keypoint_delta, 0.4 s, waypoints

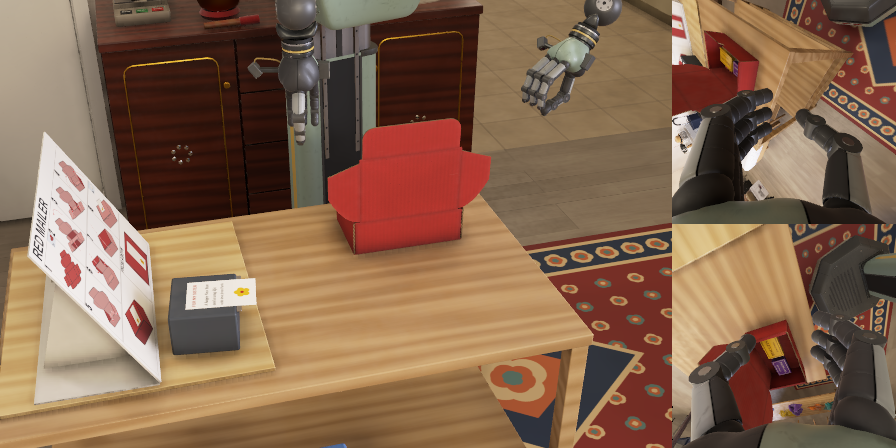R -83 724 1591, 0 100 -1, 3 1 100, 66, tips 0 -43 145, 23 40 147, 0 40 147, -23 40 147. L 416 759 1763, -55 77 -34, 65 64 41, 27, tips 0 23 145, 23 -21 147, 0 -21 146, -23 -21 146. Base. Camera 934, -1 51 86, 100 2 0

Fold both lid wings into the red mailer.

R501500499500500501500500501t500500500i500500500m500500500r500501500 L501501499497496499503502503t500500500i500500500m500500500r500500500 B466497382
